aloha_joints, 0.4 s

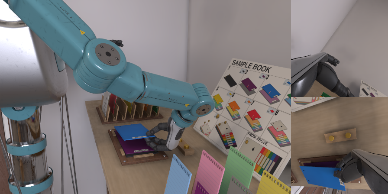R joints 39 25 -43 50 79 -93 61, 384 -179 48, -59 78 -22, 10 -20 -97, 0, tips 16 41 123, 22 52 125, 5 52 125. L joints -39 32 17 121 -14 25 122, 347 293 286, 54 -84 -6, -80 -49 -34, 96, tips 15 12 123, 21 -106 124, 4 -106 125. Torso joints 461. Base. Camera 151 -943 384, 27 93 -25, 96 -28 -1
[-0.688, 0.564, 0.295, 2.107, -0.248, 0.428, 2.127, 1.00, 0.015, 0.012, 0.123, 0.021, -0.106, 0.124, 0.004, -0.106, 0.125, 0.678, 0.442, -0.742, 0.876, 1.372, -1.620, 1.070, 0.00, 0.016, 0.041, 0.123, 0.022, 0.052, 0.125, 0.005, 0.052, 0.125, 0.461, 0.000, 0.000, 0.000]

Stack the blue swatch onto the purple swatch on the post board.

[-0.689, 0.564, 0.295, 2.108, -0.248, 0.428, 2.127, 1.00, 0.015, 0.012, 0.123, 0.021, -0.106, 0.124, 0.004, -0.106, 0.125, 0.671, 0.472, -0.754, 0.987, 1.344, -1.641, 1.187, 0.01, 0.018, 0.074, 0.105, 0.018, 0.029, 0.113, 0.005, 0.039, 0.117, 0.461, 0.000, 0.000, 0.000]
